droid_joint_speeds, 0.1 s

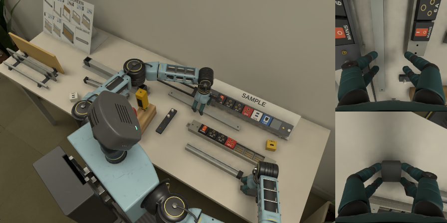R joints 79 72 -96 106 -98 75 89, 438 -347 753, 0 0 -100, -58 81 0, 38, tips 19 -26 130, 19 28 131, -19 27 131, -19 -27 131. L joints 87 18 -94 67 -90 85 -115, 558 79 812, -1 -1 -100, -96 -27 1, 55, tips 19 35 131, 19 -36 131, -19 -36 131, -19 35 131. Torso joints 590. Base. Camera -32 -372 1902, 34 42 -84, 74 -67 -3

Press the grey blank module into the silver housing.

[0.00, 0.00, 0.00, 0.00, 0.00, 0.00, 0.00, 0.80, 0.000, 0.000, 0.000, 0.000, 0.000, 0.000, 0.000, 0.000, 0.000, 0.000, 0.000, 0.000, 0.00, 0.00, 0.00, 0.00, 0.00, 0.00, 0.00, 0.51, 0.000, 0.000, 0.000, 0.000, 0.000, 0.000, 0.000, 0.000, 0.000, 0.000, 0.000, 0.000, 0.000, 0.000, 0.000, 0.00]
